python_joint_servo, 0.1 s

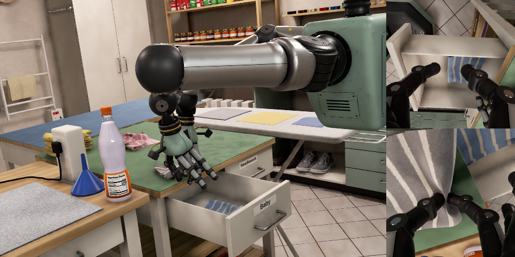R joints 100 -17 -123 55 -53 28 16, 584 167 887, 3 17 -98, -91 42 5, 0, tips 0 -16 144, 23 77 145, 0 1 145, -23 78 145. L joints 111 71 -115 121 -75 10 -43, 425 325 933, -1 -18 -98, 100 -4 0, 26, tips 0 23 145, 23 -103 129, 0 -21 146, -23 -103 129. Torso joints 724. Base. Camera -382 1098 1347, 68 -70 -24, -73 -67 -10
right.servo_j([1.744, -0.302, -2.148, 0.960, -0.924, 0.491, 0.283])
right.gripper.move(0.000)
right.move_thumb(0.000, -0.016, 0.144)
right.move_index(0.023, 0.077, 0.145)
right.move_middle(0.000, 0.001, 0.145)
right.move_ring(-0.023, 0.078, 0.145)
left.servo_j([1.932, 1.244, -1.998, 2.113, -1.309, 0.173, -0.750])
left.gripper.move(0.026)
left.move_thumb(0.000, 0.023, 0.145)
left.move_index(0.023, -0.103, 0.129)
left.move_middle(0.000, -0.021, 0.146)
left.move_ring(-0.023, -0.103, 0.129)
torso.move(0.724)
base.move(0.000, 0.000, 0.000)

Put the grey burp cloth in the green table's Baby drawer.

right.servo_j([1.771, -0.305, -2.158, 1.016, -0.928, 0.500, 0.226])
right.move_thumb(0.000, -0.007, 0.139)
right.move_index(0.023, 0.078, 0.145)
right.move_middle(0.000, -0.015, 0.136)
left.move_index(0.023, -0.102, 0.130)
left.move_middle(0.000, -0.021, 0.147)
left.move_ring(-0.023, -0.102, 0.129)
